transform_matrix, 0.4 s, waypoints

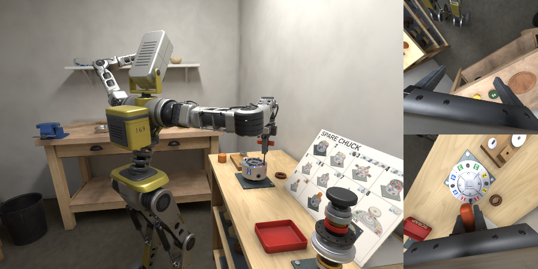R 311 -463 166, 1 -1 -100, 99 17 1, 15. L 331 316 410, 0 0 -100, 0 100 0, 110. Base. Camera -552 -799 509, 74 60 -28, 62 -78 -3
right matrix: -0.165 0.986 0.010 0.311 0.986 0.165 -0.010 -0.463 -0.012 0.009 -1.000 0.166; gripper: 0.015
left matrix: -1.000 -0.001 0.000 0.331 -0.001 1.000 -0.001 0.316 0.000 -0.001 -1.000 0.410; gripper: 0.110
base: 0.000 0.000 0.000

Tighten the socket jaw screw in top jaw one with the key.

right matrix: -0.694 0.720 0.007 0.311 0.720 0.694 -0.002 -0.463 -0.006 0.003 -1.000 0.175; gripper: 0.000
